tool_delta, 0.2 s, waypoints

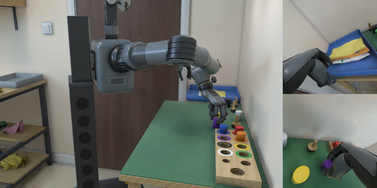R 334 412 1094, 1 100 0, 49 -1 -87, 28, tips 17 23 124, 26 69 125, 6 66 125, -13 40 67. L 290 344 1680, 16 99 4, -96 17 -22, 37, tips 17 -20 124, 26 -73 125, 6 -73 125, -15 -73 121. Base. Camera 1220, 0 26 97, 100 1 0

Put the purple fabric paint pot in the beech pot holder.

R500500500500500500484t501508498i500498499m500500500r500500500 L500500500500500500501t500500500i500500500m500500500r500500500 B500500500
